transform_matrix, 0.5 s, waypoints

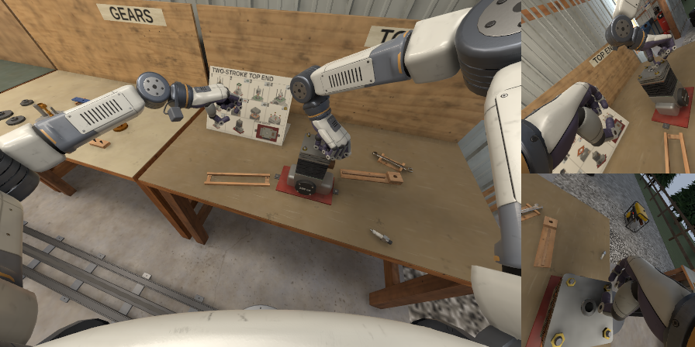R 543 -210 216, 0 0 -100, -64 -77 0, 13, tips 17 27 106, 17 67 108, 6 43 74, -10 40 64, -22 40 59. L 639 85 292, 22 -45 -87, -39 77 -50, 10, tips 18 -29 106, 18 -65 108, 6 -44 74, -10 -40 66, -21 -39 59. Base. Head 0 50. Camera 127 0 632, 64 0 -77, 0 -100 0
right matrix: 0.772 -0.636 0.001 0.543 -0.636 -0.772 0.004 -0.210 -0.002 -0.004 -1.000 0.216; gripper: 0.013; thumb: 0.017 0.027 0.106; index: 0.017 0.067 0.108; middle: 0.006 0.043 0.074; ring: -0.010 0.040 0.064; little: -0.022 0.040 0.059
left matrix: -0.894 -0.388 0.224 0.639 -0.448 0.775 -0.446 0.085 0.000 -0.499 -0.866 0.292; gripper: 0.010; thumb: 0.018 -0.029 0.106; index: 0.018 -0.065 0.108; middle: 0.006 -0.044 0.074; ring: -0.010 -0.040 0.066; little: -0.021 -0.039 0.059
base: 0.000 0.000 0.000
head: -0.001 0.879

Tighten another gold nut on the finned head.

right matrix: 0.840 -0.543 -0.001 0.543 -0.543 -0.840 0.004 -0.210 -0.003 -0.003 -1.000 0.219; index: 0.017 0.066 0.108; ring: -0.010 0.040 0.066; little: -0.022 0.039 0.060
left matrix: -0.894 -0.388 0.224 0.639 -0.448 0.775 -0.446 0.084 0.000 -0.499 -0.867 0.292
head: -0.002 0.879
